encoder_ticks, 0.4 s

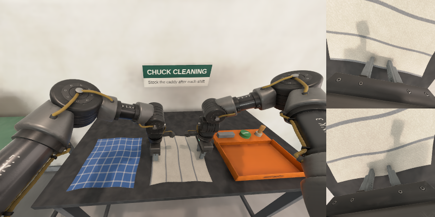R joints 111 38 -127 118 -62 4 84, 462 -290 14, 0 -1 -100, 99 -16 0, 36. L joints 106 -12 -120 82 -58 20 86, 499 -51 13, 0 0 -100, -99 16 0, 36. Torso joints 676. Base. Camera 135 -17 543, 83 -16 -54, -20 -98 0
3310,2484,605,3388,1340,2091,3009,36,3257,1909,679,2985,1382,2279,3031,36,676,0,0,2048

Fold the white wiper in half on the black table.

3305,2483,603,3383,1343,2091,2994,18,3252,1909,678,2983,1382,2272,3040,19,675,0,0,2048
